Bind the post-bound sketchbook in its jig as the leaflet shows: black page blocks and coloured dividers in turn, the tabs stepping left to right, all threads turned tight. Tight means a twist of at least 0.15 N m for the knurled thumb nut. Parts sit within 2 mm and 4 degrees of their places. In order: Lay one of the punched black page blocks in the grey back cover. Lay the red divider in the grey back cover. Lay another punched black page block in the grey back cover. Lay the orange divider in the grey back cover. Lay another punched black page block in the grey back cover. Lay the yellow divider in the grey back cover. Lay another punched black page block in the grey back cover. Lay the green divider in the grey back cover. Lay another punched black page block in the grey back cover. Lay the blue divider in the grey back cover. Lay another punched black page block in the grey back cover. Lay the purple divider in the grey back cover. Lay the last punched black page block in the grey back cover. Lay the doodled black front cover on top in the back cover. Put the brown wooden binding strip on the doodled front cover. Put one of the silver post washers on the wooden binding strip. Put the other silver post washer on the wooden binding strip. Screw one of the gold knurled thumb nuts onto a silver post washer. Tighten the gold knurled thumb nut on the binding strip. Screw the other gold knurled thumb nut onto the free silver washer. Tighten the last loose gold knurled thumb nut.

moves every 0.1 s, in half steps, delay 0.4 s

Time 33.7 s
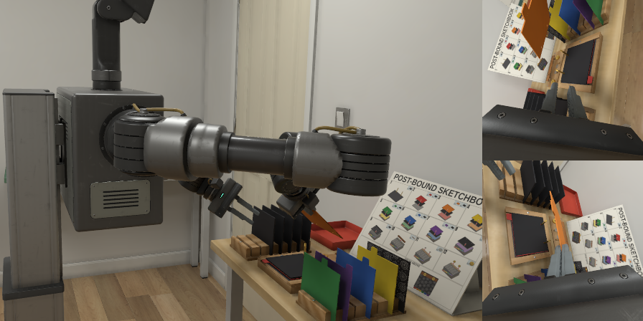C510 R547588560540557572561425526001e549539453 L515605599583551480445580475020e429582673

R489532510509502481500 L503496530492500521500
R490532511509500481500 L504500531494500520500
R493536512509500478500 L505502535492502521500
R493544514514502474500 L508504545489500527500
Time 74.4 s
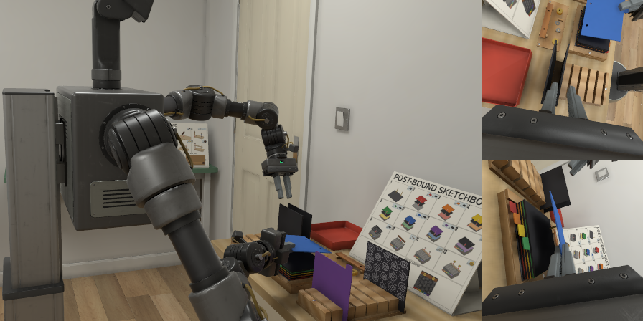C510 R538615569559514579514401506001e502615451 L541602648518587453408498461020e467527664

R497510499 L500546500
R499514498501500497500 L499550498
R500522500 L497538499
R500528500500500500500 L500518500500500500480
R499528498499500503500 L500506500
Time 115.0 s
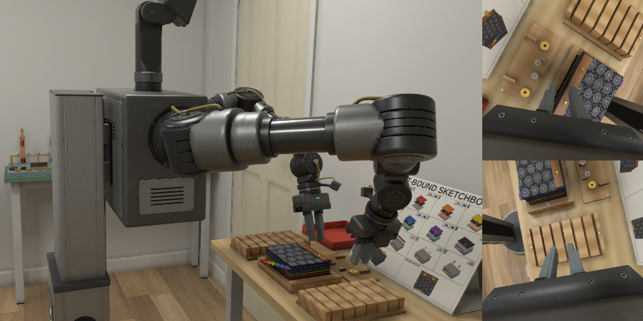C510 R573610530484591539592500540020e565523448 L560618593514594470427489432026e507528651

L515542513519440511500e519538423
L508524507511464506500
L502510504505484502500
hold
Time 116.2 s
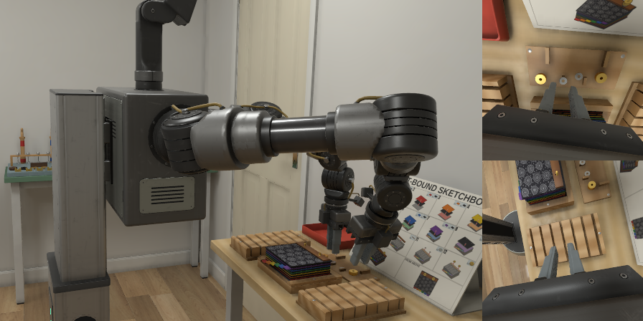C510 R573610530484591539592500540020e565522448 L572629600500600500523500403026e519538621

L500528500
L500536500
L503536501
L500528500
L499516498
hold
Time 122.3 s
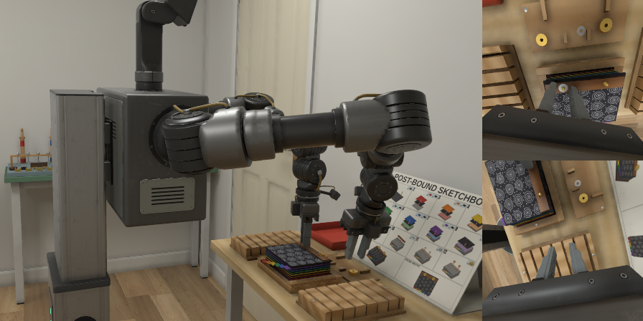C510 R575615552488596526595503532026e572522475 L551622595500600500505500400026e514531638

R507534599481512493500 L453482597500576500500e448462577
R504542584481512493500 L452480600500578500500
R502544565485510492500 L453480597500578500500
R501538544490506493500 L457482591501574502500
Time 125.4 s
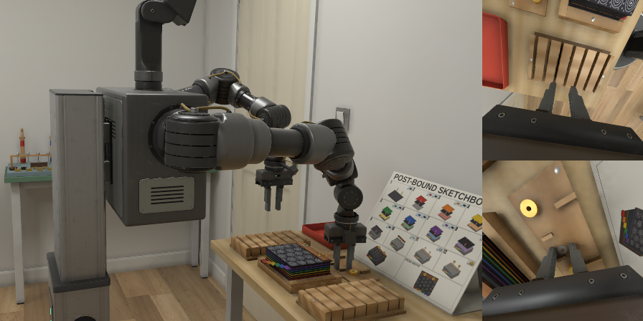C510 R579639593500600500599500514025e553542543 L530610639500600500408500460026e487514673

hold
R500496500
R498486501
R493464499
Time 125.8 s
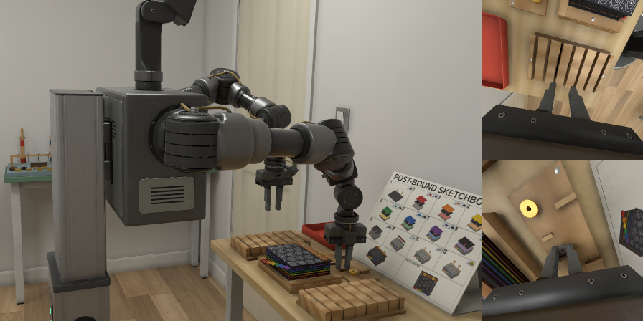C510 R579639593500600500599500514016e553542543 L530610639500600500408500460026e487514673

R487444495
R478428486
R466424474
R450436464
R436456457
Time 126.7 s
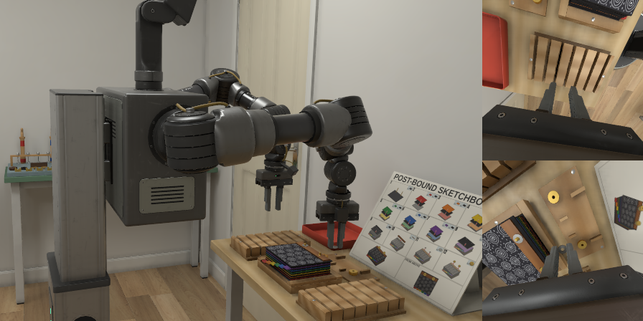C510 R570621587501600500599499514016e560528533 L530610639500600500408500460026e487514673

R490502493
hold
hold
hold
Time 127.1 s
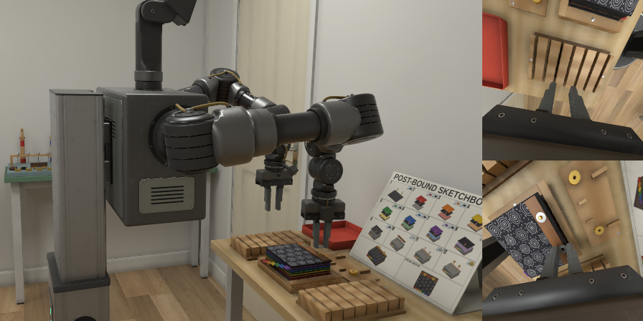C510 R559619580500600500599500514016e564526524 L530610639500600500408500460026e487514673

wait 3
R499500494
R501502488
R502506486
R502508486
R500512491
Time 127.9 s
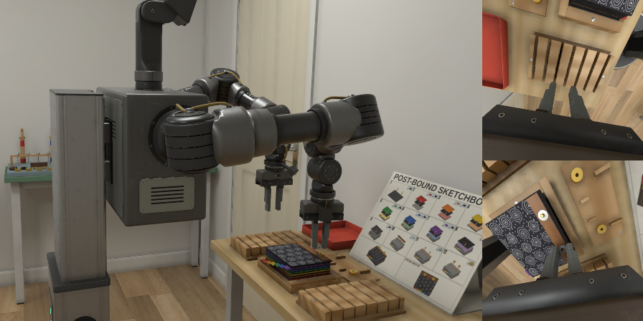C510 R558619579500600500599500514016e564526524 L530610639500600500408500460026e487514673

R501514497
R500514500
R501510502
hold
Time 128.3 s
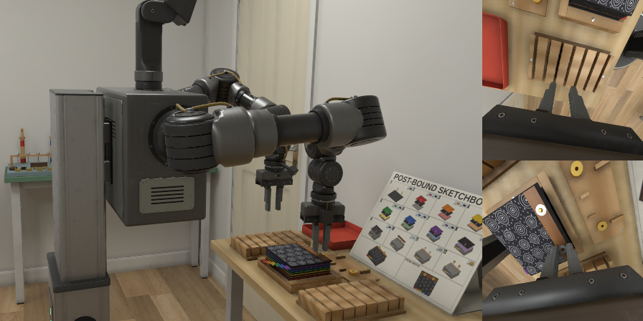C510 R559620577500600500599500514016e566526522 L530610639500600500408500460026e487514673

hold
R500500500
hold
hold
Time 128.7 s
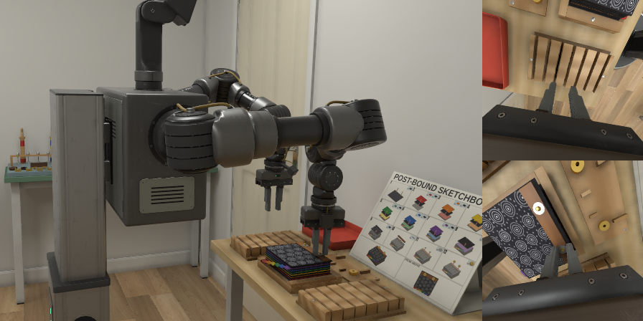C510 R559623576500600500599500514016e566528522 L530610639500600500408500460026e487514673

R500500500500500500510
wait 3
R500494500
R500486500
R504480500500488500508
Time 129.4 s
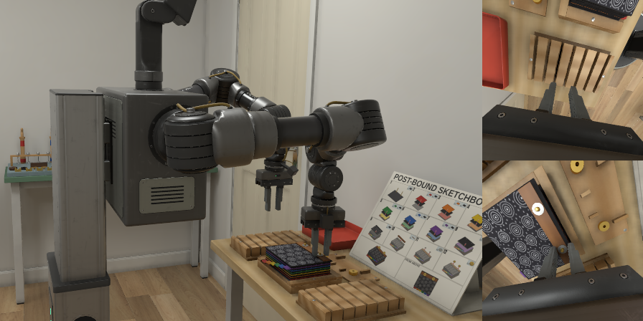C510 R559623577500600500599500514021e566529522 L530610639500600500408500460026e487514673

R512474503500470500500
R524476504500446500500e494466505
R535484508500420500500e490464511
R543490511500402500500
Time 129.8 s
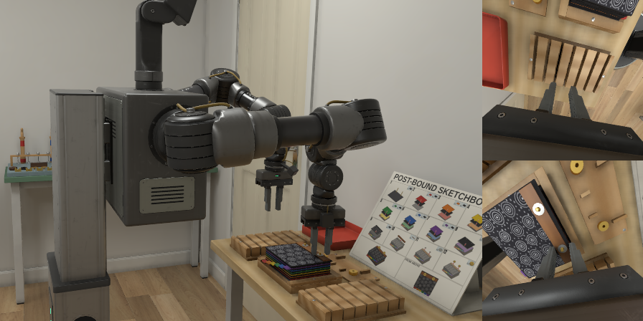C510 R559622577500600500599500514026e566528522 L530610639500600500408500460026e487514673

R545494512500392500500
R547498511500388500500
R547500511500386500500
R542508509502386499500
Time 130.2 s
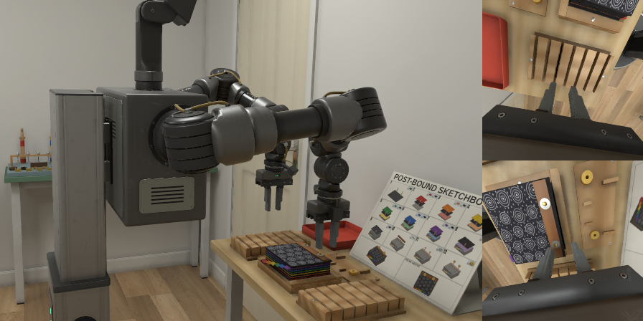C510 R564618578500600500587500550034e564522523 L530610639500600500408500460026e487514673

R535520508502388499500e496516515
R531530505500388500500e502538510
R529540504500386500500e501546513
R524542504502390499500e502542508
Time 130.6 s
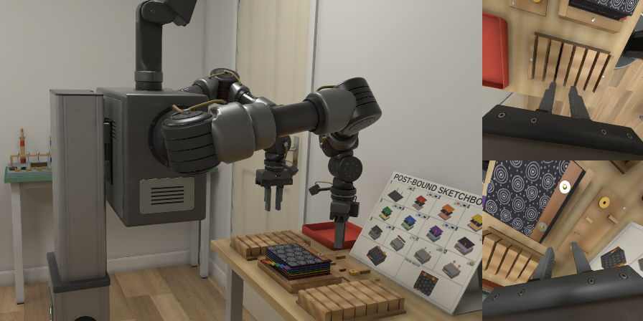C510 R573617580500600499525501597034e562518527 L530610639500600500408500460026e487514673

R520538504502402499500e500538509
R516528501501422497500e497530508
R512518501499448498500e499520507
R507510501500472500500e501516502
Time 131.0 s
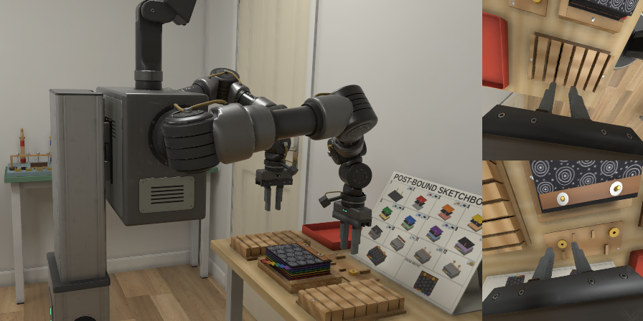C510 R580623582499600500446500584034e561524530 L530610639500600500408500460026e487513673

R503504501500490500500
R500500500
hold
hold
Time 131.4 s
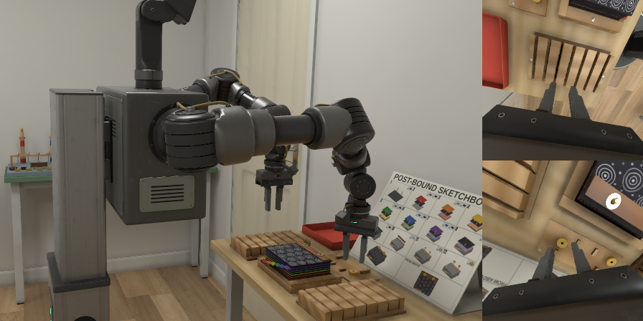C510 R584629582500600500409500541034e561530532 L530610639500600500408500460026e487513673

hold
hold
hold
R499512498
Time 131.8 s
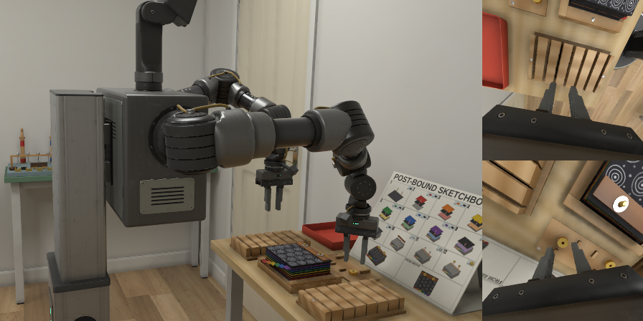C510 R584630582500600500407500537034e561531532 L530610639500600500408500460026e486514673

R497526499
R498536501
R500536500
R500528500
R500516500
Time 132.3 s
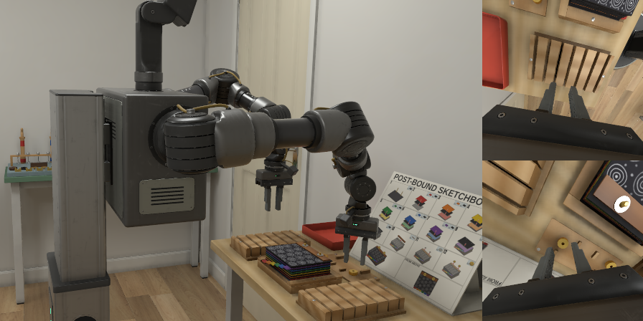C510 R584632582500600500407500537034e561532532 L530610639500600500408500460026e486514673

hold
hold
R500500500501498502480
hold
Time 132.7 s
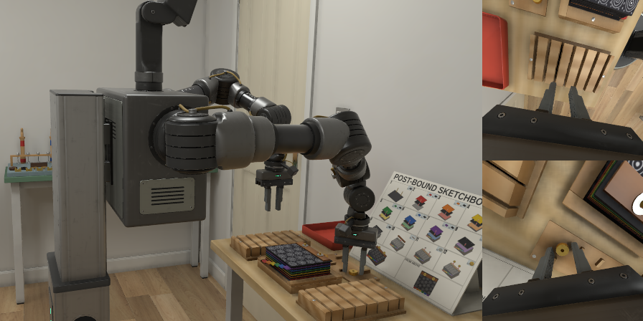C510 R584638582500600500407500537034e560537533 L530610639500600500408500460026e486514673

R499500498500500500500
hold
hold
hold
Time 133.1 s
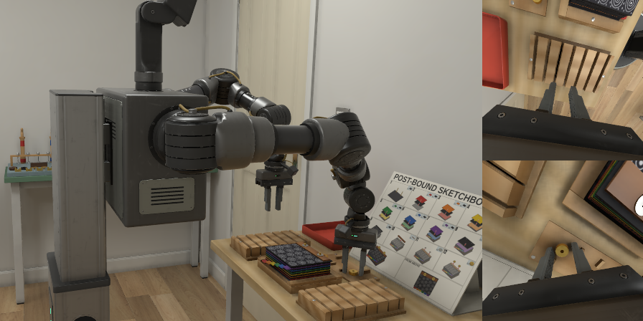C510 R584639582500600500407500537034e560538534 L530610639500600500408500460026e486514673

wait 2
R500492500
R500482500500498500500
R497470499500484500500
R492458497500464500500
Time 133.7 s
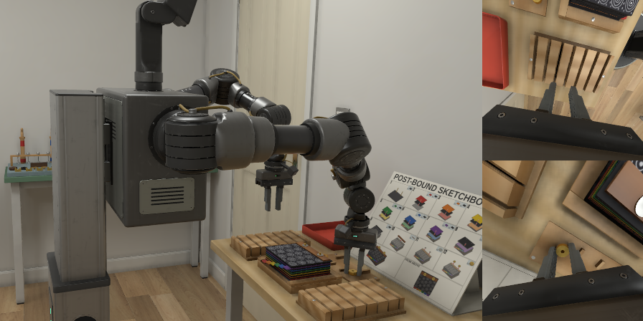C510 R584639582500600500407500537024e560538533 L530610639500600500408500460026e486514673

R487446495500436500500e508454483
R480442494500414500500e507450481
R474444492500398500500e503442483
R468448493501390502500e502446481
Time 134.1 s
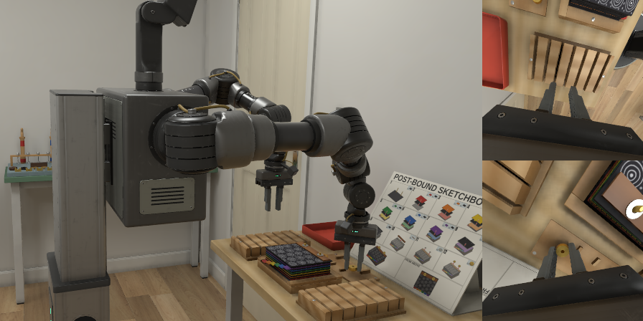C510 R583634582500600500404500529024e560535533 L530610639500600500408500460026e486514673

R457462489501388502500
R449476486500390500500e499462485
R444490484500392500500e499474489
R444498484498398501500e497478495
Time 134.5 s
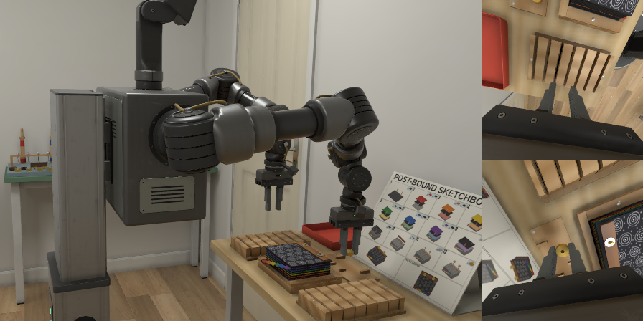C510 R579622581500600500406500465024e562524529 L530610639500600500408500460026e487513673

R454500486498418501500e494476501
R467500491500444500500
R480502496500470500500
R492500497500488500500
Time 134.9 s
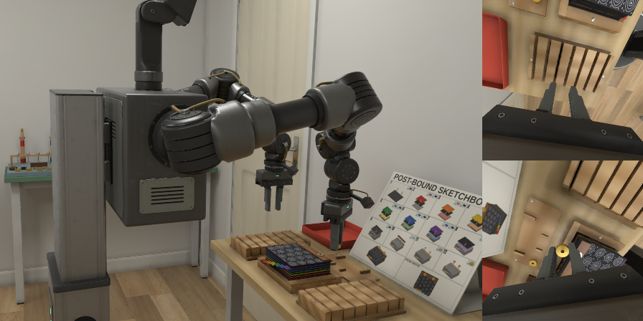C510 R568618578500600501460501408024e562515526 L530610639500600500408500460026e487514673

hold
hold
hold
hold
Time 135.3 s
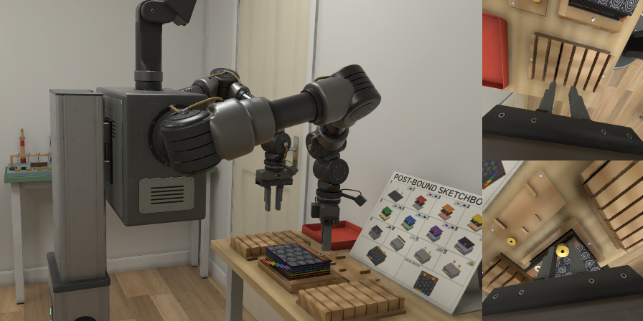C510 R562619576500600500495500400024e561512526 L530610639500600500408500460026e487514673

hold
R494502501
R487504501
R483504501
R483506501
R489510501
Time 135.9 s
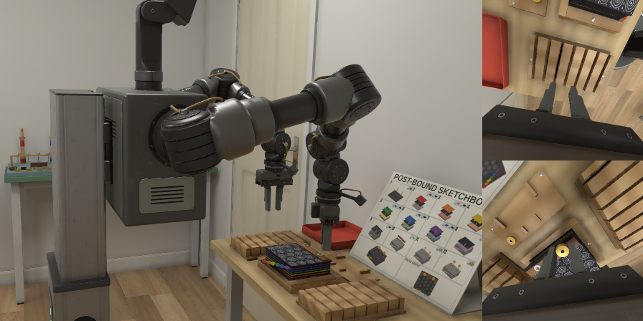C510 R562618576500600500495500400024e561512526 L530610639500600500408500460026e487514673

R496514500
R500514500
R502512499
hold
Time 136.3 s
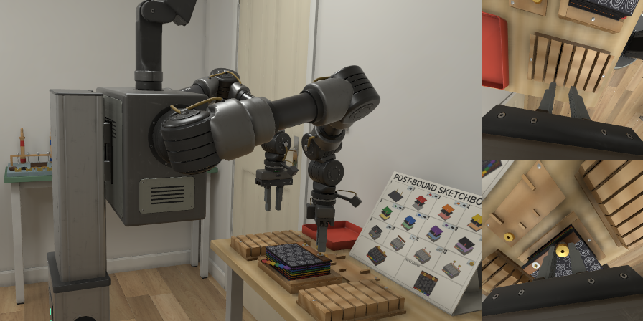C510 R559620577500600500495500400024e561512527 L530610639500600500408500460026e487513673

R500502500
hold
hold
R500502500500548500500
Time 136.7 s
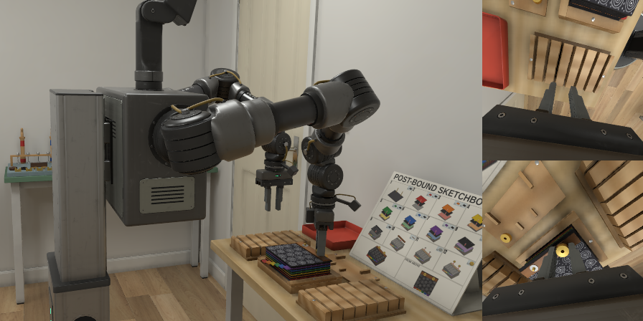C510 R559622577500600500495500400024e561514527 L530610639500600500408500460026e487513673

R500502500500596500500
R500502500500616500500
R500502500500618500500
R500502500501620502500
R500502500501620502500
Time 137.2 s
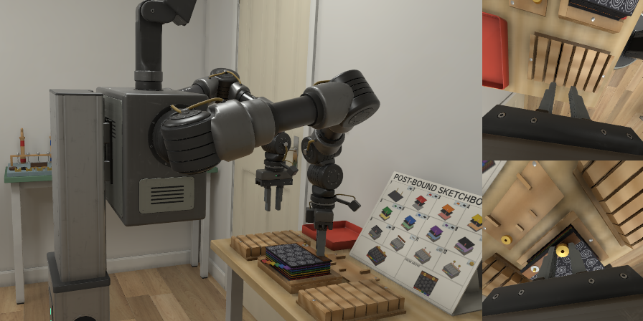C510 R559622577500600500483500401024e561515527 L530610639500600500408500460026e487514673

R500502500500618500500
R500502500500620500500
R500502500500622500500e506524493
R500502500500620500500
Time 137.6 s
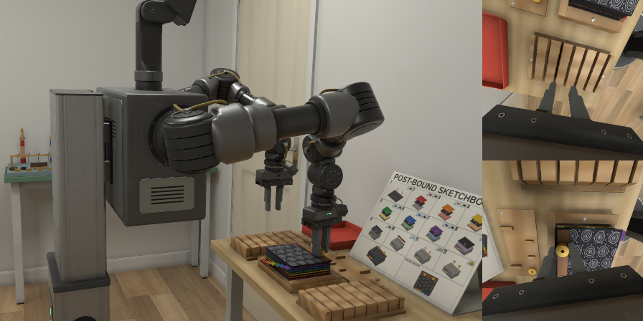C510 R559622577500600500414500448024e564521524 L530610639500600500408500460026e487514673

R500502500500618500500e503510496
R500502500500620500500e503506496
R499502498500620500500e500500500
R499502498500620500500e500502500
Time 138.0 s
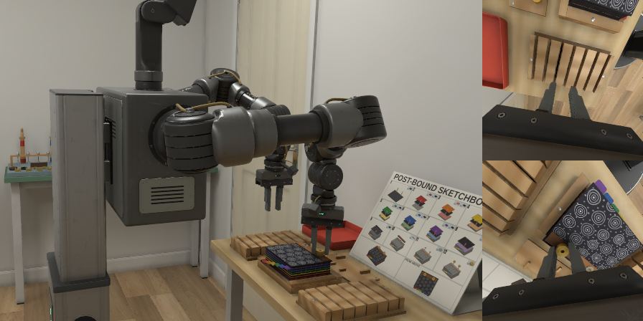C510 R559622577500600500405500532024e565527522 L530610639500600500408500460026e487513673

R499502498500618500500e500502500
R499502498501618502500e501502497
R499502498501618502500e501500497
R499500498500618500500e500502500
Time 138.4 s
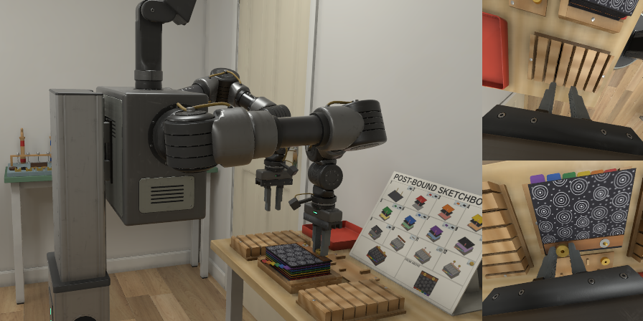C510 R559622577500600500462500593024e566528521 L530610639500600500408500460026e487513673

R499500498498618501500e500500500
R499502498498618501500e499500503
R500500500500618500500e500504500
R500500500500618500500e500498500
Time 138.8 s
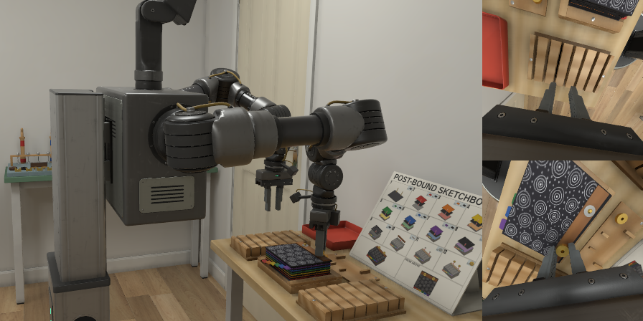C510 R559622577500600500536500593024e566528521 L530610639500600500408500460026e487513673

R500500500500618500500e500504500
R500500500500618500500e500496500
R500500500500618500500
R500500500500610500500e503514496
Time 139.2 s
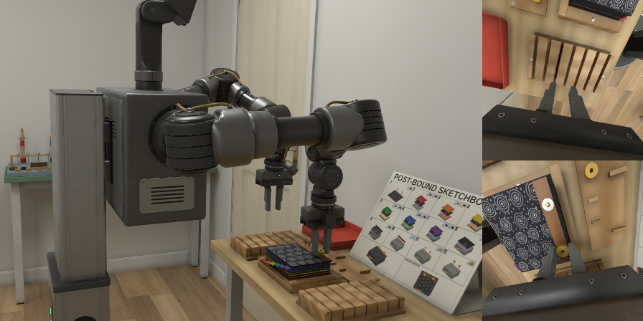C510 R559622577500600500594500533024e566529521 L530610639500600500408500460026e487513673

R500500500500572500500
hold
hold
hold
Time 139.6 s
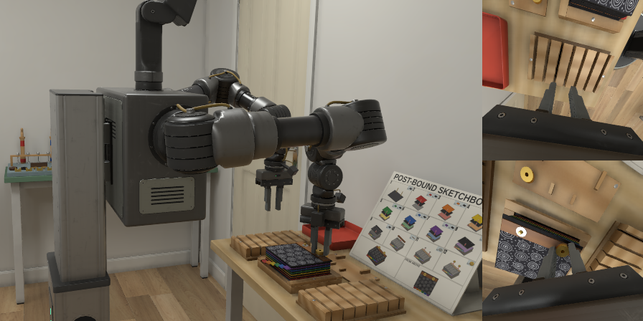C510 R559622577500600500581500441024e566529521 L530610639500600500408500460026e487514673

R500500500500450500510
R500500500500400500500
R500500500500380500500e493472510
R500500500500378500500
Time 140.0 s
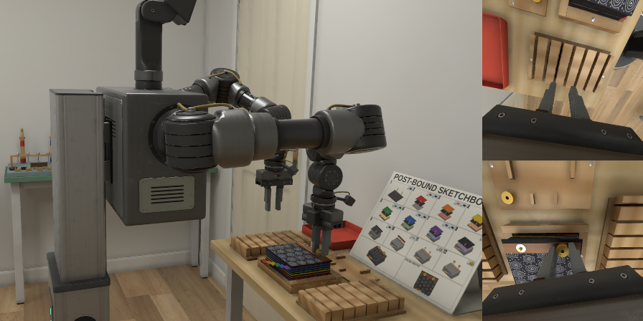C510 R559622577500600500558500419024e566531521 L530610639500600500408500460026e487513673

R500500500500378500500
R499500498501376502500e493470508
R499500498500376500500
R500498500500378500500
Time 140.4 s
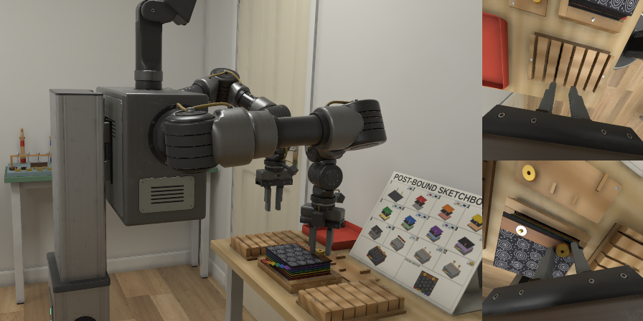C510 R559622576500600500593500463033e566527522 L530610639500600500408500460026e487513673

R500498500500376500500e487468515
R500500500500378500500
R500500500500376500500
R500500500500376500500e495490504
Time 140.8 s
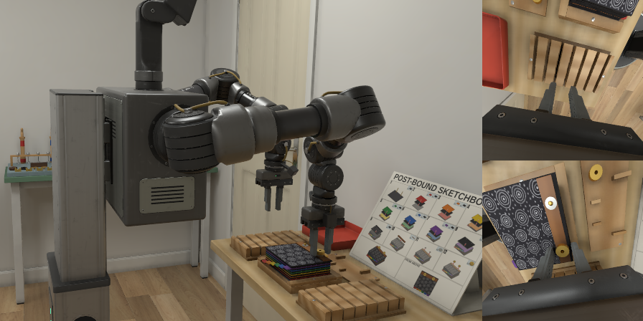C510 R559623576500600500587500549034e564521524 L530610639500600500408500460026e487513673

R500500500500376500500e503504496
R500500500501378502500
R500500500501378502500e501500497
R500498500502378499500e501500497
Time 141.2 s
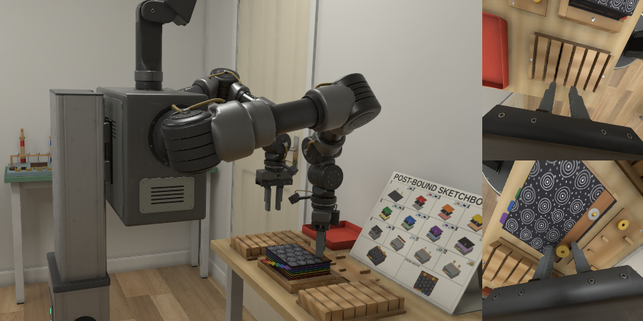C510 R559623577500600500516500599034e561516527 L530610639500600500408500460026e487514673

R500500500502378499500e501498497
R500500500500376500500e500500500
R500500500500376500500e499500503
R500500500500376500500e500500500
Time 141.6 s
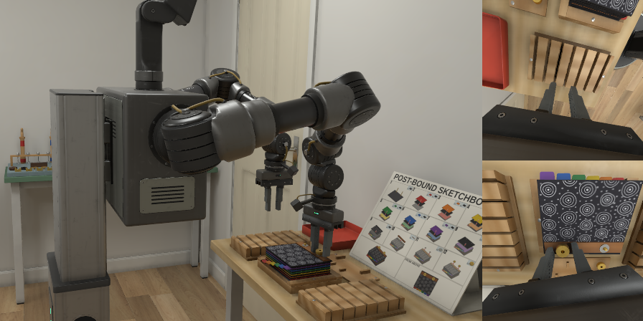C510 R559623577499600500432500574034e561515527 L530610639500600500408500460026e487514673

R500498500500376500500e503504496
R499500498500378500500e502506499
R500500500500378500500e503504496
R499500498500392500480
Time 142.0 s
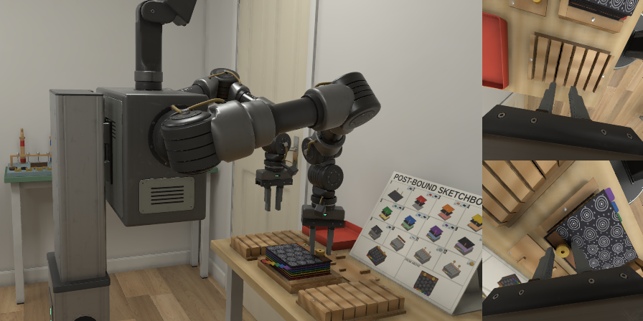C510 R559623577500600500400500505034e561515527 L530610639500600500408500460026e487514673

R500500500500476500500
R498500501500566500500
R498500501500614500500
R498500501500624500500
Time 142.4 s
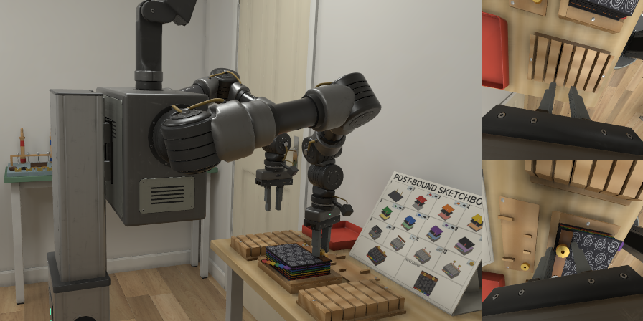C510 R559622577500600500434500425034e562516526 L530610639500600500408500460026e487513673

R498500501500626500500
R499500503500626500500
R499500503502624499500
R500500500502624499500
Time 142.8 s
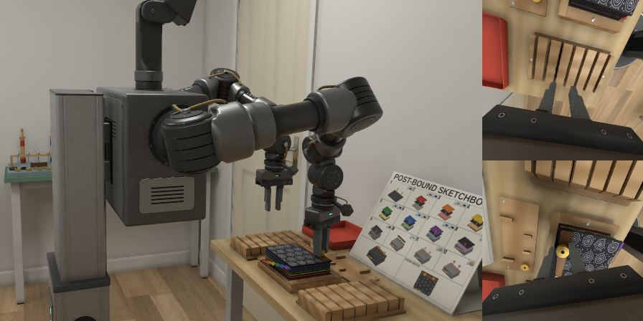C510 R559622576500600500426500433024e563519525 L530610639500600500408500460026e487514673

R501500502500624500500
R501500502500624500500e503512496
R500500500500624500500e500500500
R500500500500622500500e501496497
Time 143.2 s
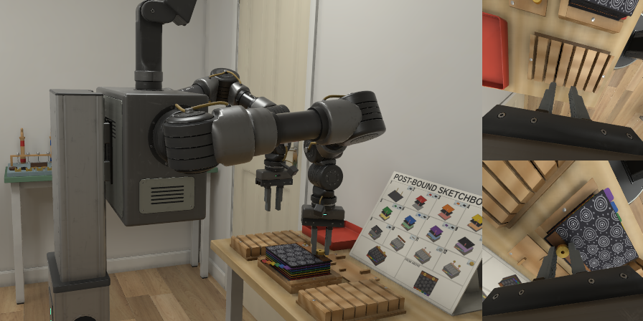C510 R559623576500600500402500518023e565525523 L530610639500600500408500460026e487514673

R500500500500622500500e500500500
R500500500500622500500e500498500
R502500499500624500500e500500500
R502500499500624500500e501500497
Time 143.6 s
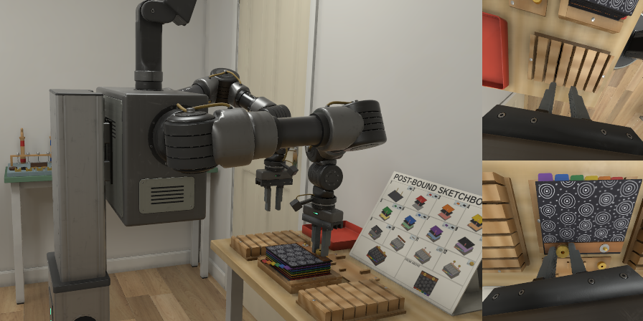C510 R559623577500600500452500588023e566529522 L530610639500600500408500460026e487513673

R501500497500622500500e501502497
R501500497500624500500e501498497
R499500498500624500500e500500500
R499500498498622501500e499498503
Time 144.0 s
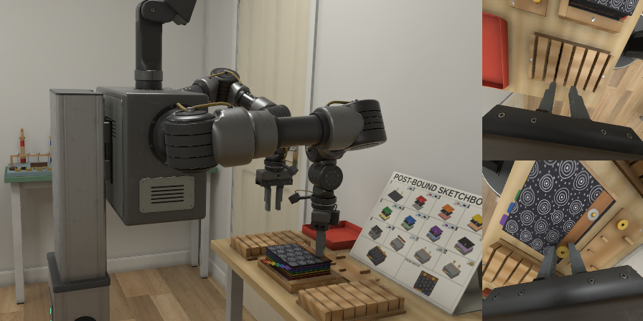C510 R559623577500600500539500592023e566529522 L530610639500600500408500460026e487513673

R499500498498624501500e499502503
R499500498500622500500
R499500498500624500500e501504497
R498500501500616500500
